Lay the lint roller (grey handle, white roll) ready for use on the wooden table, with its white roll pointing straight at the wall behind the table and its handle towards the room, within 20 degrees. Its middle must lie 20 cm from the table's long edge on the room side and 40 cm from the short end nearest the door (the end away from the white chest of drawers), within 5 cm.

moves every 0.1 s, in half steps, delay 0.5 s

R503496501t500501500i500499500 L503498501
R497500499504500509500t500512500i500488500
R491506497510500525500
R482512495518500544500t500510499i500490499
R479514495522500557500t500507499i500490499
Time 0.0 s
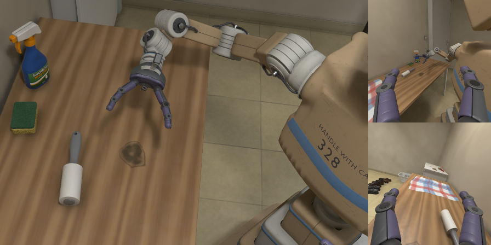C552 R496735437488507401403476510126t500426646i500574647e558745517 L596688347443507582582498557126t500575646i500426647e697683290

R477518494526496567500t500506500i500489500
R474518494532494575500t500506500i500495500
R474516494533492574500t500506500i500496500
R476516492536490575500t500498500i500494500
R477516491537486576500t500507501i500479499
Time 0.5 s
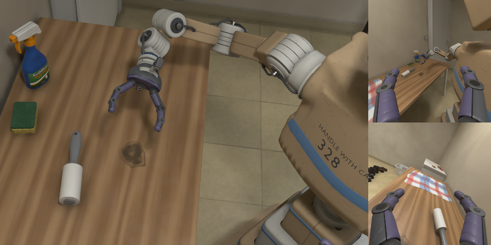C552 R493738436486513402411454507105t500439646i500560647e556742518 L596688347443507582582498557126t500575646i500426647e697683290

R478516493537482576500t500503500i500499500
R479516495538480571500t500507500i500496500
R478516493540478569500t500500499i500510500
R478514493540476569500t500499500
R481514494542474568500
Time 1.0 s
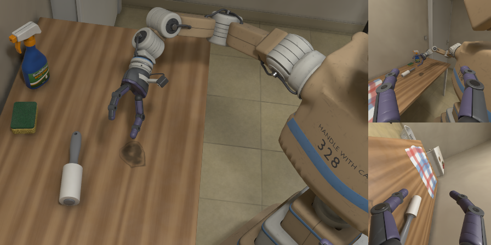C552 R486744435479530407460411481088t500445646i500549647e552734520 L596688347443507582582498557126t500575646i500426647e697683290

R481514494543470567500
R480516492544468564500e471450493
R478516493543466563500e469450490
R480516492543462560500
R480518492547460558500
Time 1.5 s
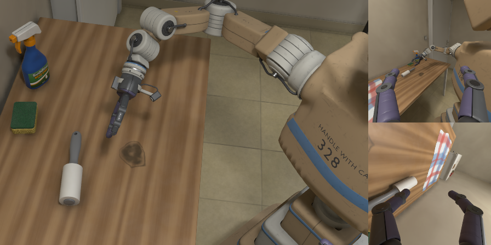C552 R480749433474544414520415450081t500450646i500548647e546725521 L596688347443507582582498557126t500575646i500426647e697683290

R479516490545460556500
R479518490547456555500
R477520491549454554500
R479522490547456548500
R480520489541458540500
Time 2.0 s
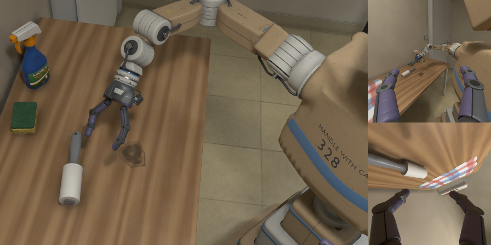C552 R473755431468560427578473444085t500449646i500550646e539713519 L596688347443507582582498557126t500575646i500426647e697683290

R484518491537462533500
R490516492528470527500
R495510496518482516500
R499502498
hold
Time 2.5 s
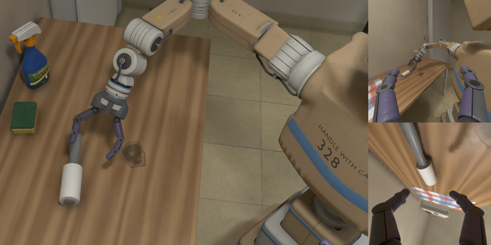C552 R466761429464572441593531481085t500449646i500550646e530700511 L596688347443507582582498557126t500575646i500426647e697683290

hold
hold
hold
hold
R506492501
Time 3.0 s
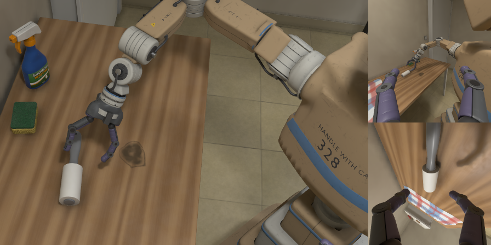C552 R464765427462577448588547505085t500449646i500550646e525694504 L596688347443507582582498557126t500575646i500426647e697683290

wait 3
R495512493t500507500i500489500e490500485
R487528487
R479540480t500505500i500495500
R478546479t500501500i500496500e471490447
R477546480i500498500e471488440
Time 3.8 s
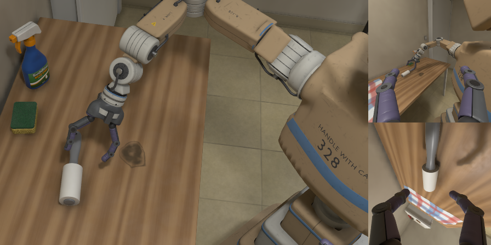C552 R464765427462577448588547505085t500449646i500550646e526694504 L596688347443507582582498557126t500575646i500426647e697683290

R480540485t500501500e474498445
R484536487t500504500e480504453
R488526489t500500499i500499500e483504458
R491518494t500504499i500492499e488500465
R495510496t500501500i500499500e492500474
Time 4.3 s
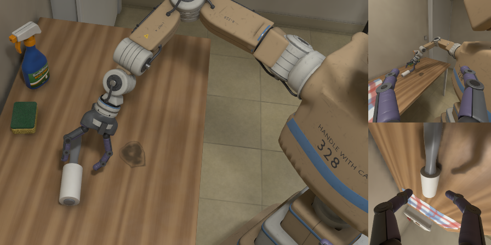C552 R461772424463577448588546505070t500455646i500542647e521693496 L596688347443507582582498557126t500575646i500426647e697683290

R499504498t500506500i500494499
Rt500501500i500504500
hold
Ri500504501
Rt500505500i500495500
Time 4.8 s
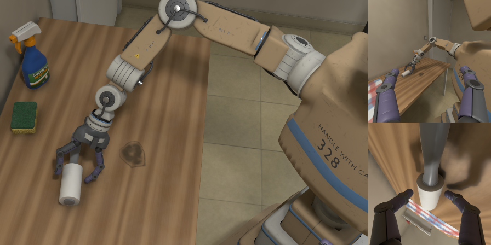C552 R455782420463577448588547505064t500457646i500538646e516692485 L596688347443507582582498557126t500575646i500426647e697683290

Ri500495500
Ri500495500
Rt500505500i500495500
Ri500495500
Rt500504500i500495500
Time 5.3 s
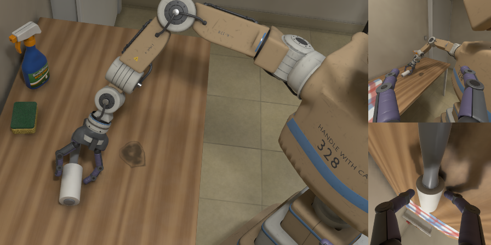C552 R455783420462577448588547505062t500460646i500539646e516693484 L596688347443507582582498557126t500575646i500426647e697683290

hold
Rt500509498i500486497
Rt500516496i500476493
Rt500518495i500474492
R503492501t500519495i500473492
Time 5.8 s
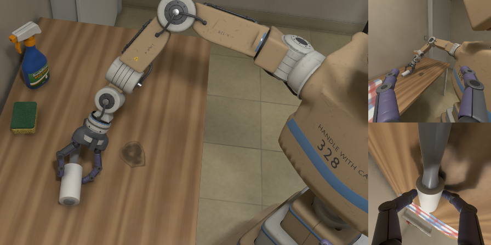C552 R455783420462577448588547505048t500468646i500532647e516693484 L596688347443507582582498557126t500575646i500426647e697683290

R505476504
R507456510498504501500
R516440523498520501500i500473491
R525436536500538500500
R534444550502550499500
R538454559500556500500
R538464563500558500500
R537474565502560499500
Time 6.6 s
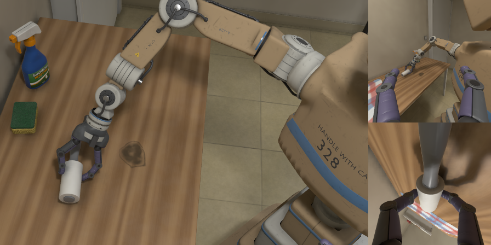C552 R455779421461576448588547504044t500470646i500531646e517690486 L596688347443507582582498557126t500575646i500426647e697683290

R534482561502560499500
R536484563501560502500
R537490562501560502500
R536496563502560499500
R534502561502560499500
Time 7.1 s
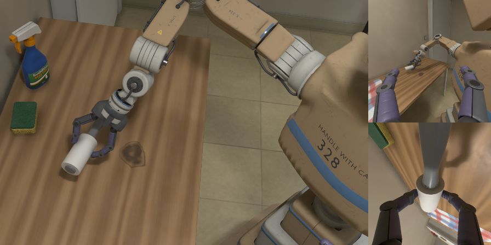C552 R463767435443576469581547466044t500470646i500531646e525685500 L596688347443507582582498557126t500575646i500426647e697683290

R536506563502562499500
R535514566502562499500
R536524567502560499500
R532534558500554500500
R527540550500548500500
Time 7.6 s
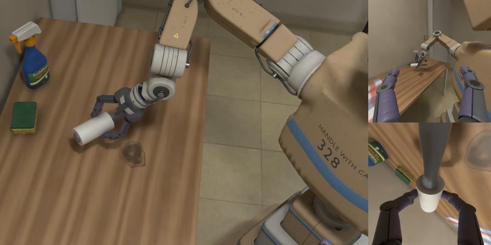C552 R470764450435576498557547432044t500470646i500531646e524676492 L596688347443507582582498557126t500575646i500426647e697683290

R520542537500534500500
R514542524502520499500
R509534513502510499500
R505522504
R503510501
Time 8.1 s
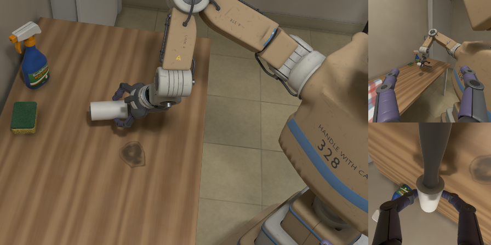C552 R480770468445576534510547412044t500470646i500531646e519674477 L596688347443507582582498557126t500575646i500426647e697683290

hold
hold
hold
R503498501
R503504501
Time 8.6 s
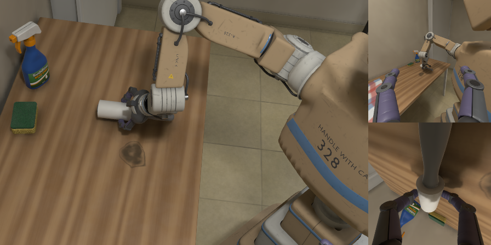C552 R483780474452576544494547412044t500470646i500531646e516681471 L596688347443507582582498557126t500575646i500426647e697683290

R502508499
R502508499
R503506501
R503508501
R501508502
R503496501
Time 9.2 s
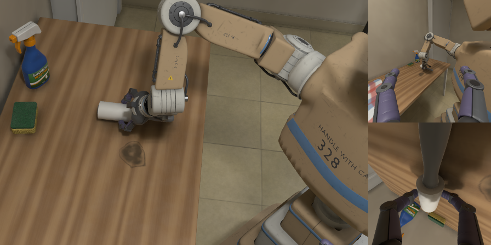C552 R483781474452576544495547412044t500470646i500531646e516682470 L596688347443507582582498557126t500575646i500426647e697683290

hold
hold
hold
R501496502
hold
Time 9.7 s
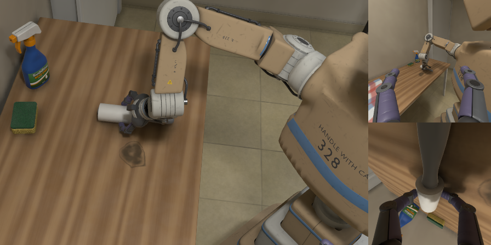C552 R483783474452576544495547412044t500469646i500530646e515684469 L597688347443507582582498557126t500575646i500426647e697683290

Rt500512497i500484496
Rt500502500i500497500
R502494499t500498500i500502500
Rt500496500i500503500
R502494499t500492500i500507500
R502494499t500481500i500520500
R503492498t500482500i500519500
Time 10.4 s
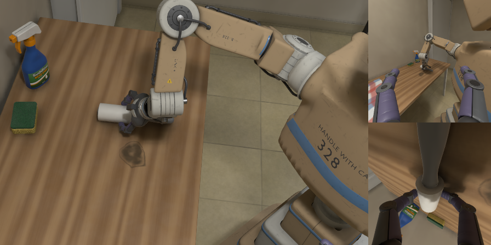C552 R483783474452576544495547412045t500469646i500530646e515683470 L596688347443507582582498557126t500575646i500426647e697683290

R505484494t500488500
R508474487
R511460480
R516448477
R522434473
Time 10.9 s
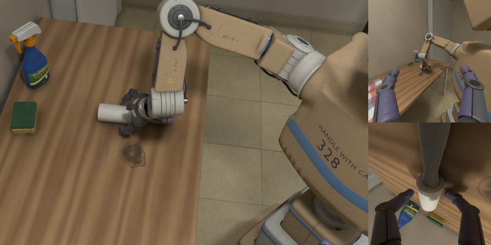C552 R483782474452576544495547412065t500458646i500539647e515683469 L596688347443507582582498557126t500575646i500426647e697683290

R529428475e527436479
R533426480500500500500e534432482
R534430486e533440492
R529446493
R519464496
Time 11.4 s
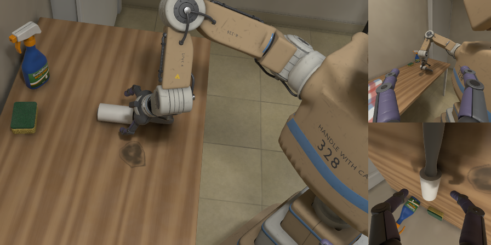C552 R485775470452576543495547412090t500446646i500553646e517677468 L596688347443507582582498557126t500575646i500426647e697683290

R509482499
hold
hold
hold
hold
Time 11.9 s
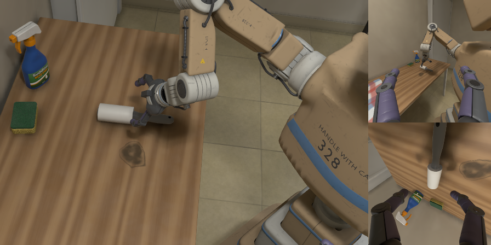C552 R493757465452576543495547412090t500446646i500553646e525662466 L597688347443507582582498557126t500575646i500426647e697683290

hold
hold
hold
hold
hold
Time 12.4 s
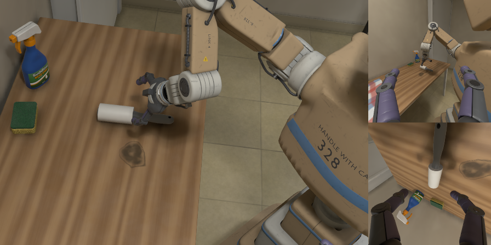C552 R493756464452576543495547412090t500446646i500553646e526661466 L596688347443507582582498557126t500575646i500426647e697683290

hold
hold
R501498502
hold
hold
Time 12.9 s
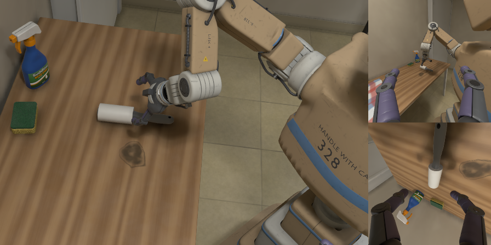C552 R493756464452576543495547412090t500446646i500553646e526661466 L597688347443507582582498557126t500575646i500426647e697683290

done
